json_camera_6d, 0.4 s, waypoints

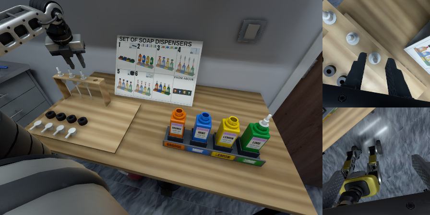R 331 14 19, 0 74 67, 80 40 -45, 110. L -349 -178 586, -10 48 87, 96 -19 21, 32. Base. Head 37 42. Camera 467, 0 -74 -67
{"right": {"position": [0.331, 0.014, 0.019], "rotation": [0.602, -0.536, 0.592, 0.799, 0.404, -0.446], "gripper": 0.110}, "left": {"position": [-0.349, -0.178, 0.586], "rotation": [-0.264, -0.856, 0.445, 0.960, -0.185, 0.212], "gripper": 0.032}, "base": [0.000, 0.000, 0.000], "head": [0.645, 0.735]}

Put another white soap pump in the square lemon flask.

{"right": {"position": [0.331, 0.014, 0.019], "rotation": [0.602, -0.536, 0.592, 0.799, 0.404, -0.446], "gripper": 0.110}, "left": {"position": [-0.348, -0.143, 0.617], "rotation": [-0.263, -0.857, 0.443, 0.960, -0.184, 0.213], "gripper": 0.032}, "base": [0.000, 0.000, 0.000], "head": [0.643, 0.733]}
